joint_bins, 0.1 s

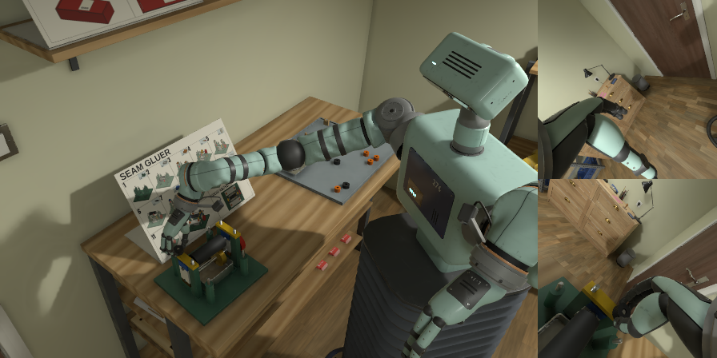R joints 62 28 -29 57 77 -77 10, 660 -161 158, -1 0 -100, 83 56 -1, 18, tips 12 24 104, 20 55 105, 5 55 105. L joints 116 119 -70 128 137 -115 92, 318 391 476, 0 0 -100, -94 -34 0, 81, tips 13 10 103, 18 -89 104, 3 -90 105. Torso joints 308. Base. Camera 608 659 992, -18 -77 -61, -97 23 0

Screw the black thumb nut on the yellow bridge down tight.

128 125 123 136 104 116 183 11 128 127 128 128 128 128 128 128 129 128 128 128 128 128 128 128 255 128 128 128 128 128 128 128 128 128 128 128 128 128
